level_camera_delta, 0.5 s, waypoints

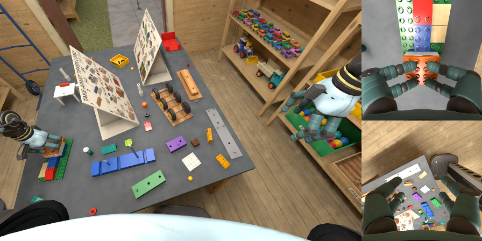R 309 336 219, -8 100 1, -12 0 -99, 76, tips 18 -46 131, 19 46 131, -19 46 131, -19 -46 131. L -571 621 269, 2 100 2, -99 2 -16, 14, tips 19 15 107, 19 -16 108, -19 -14 109, -19 14 109. Base. Head 4 56. Camera 1468, 0 83 56, 100 0 0

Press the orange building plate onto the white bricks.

R498500501500500500501t500500500i500500500m500500500r500500500 L499519500504500500486t500495498i500508496m500507495r500493495 B500500500
